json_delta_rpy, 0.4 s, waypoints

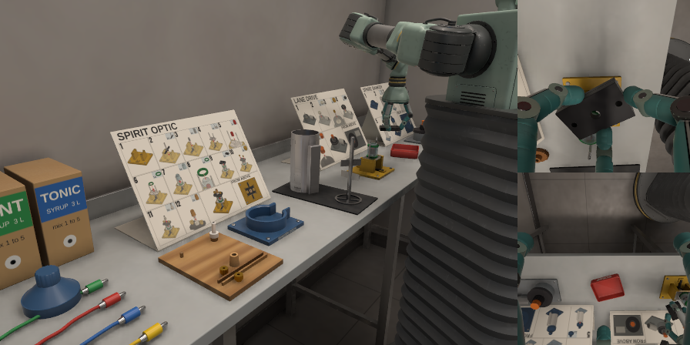R 394 -383 371, 0 0 -100, 0 100 0, 142, tips 0 -82 147, 71 41 147, -71 41 147. L 507 -36 164, 1 0 -100, -52 -85 0, 46, tips 0 30 146, 27 -15 146, -28 -15 146. Base. Camera -671 910 458, 90 -31 -32, -33 -94 -1

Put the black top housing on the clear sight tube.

{"right": {"position": {"x": 0.0, "y": 0.3, "z": 0.1}, "rotation": {"roll": -0.1, "pitch": -0.1, "yaw": 0.0}}, "left": {"position": {"x": -11.0, "y": 48.3, "z": 23.0}, "rotation": {"roll": 0.2, "pitch": 0.3, "yaw": 34.2}, "grip": 0.22, "thumb": {"thumb_x": 0.0, "thumb_y": -9.4, "thumb_z": -3.0}, "index": {"index_x": -15.6, "index_y": 6.4, "index_z": -5.9}, "middle": {"middle_x": 15.9, "middle_y": 6.2, "middle_z": -6.0}}}
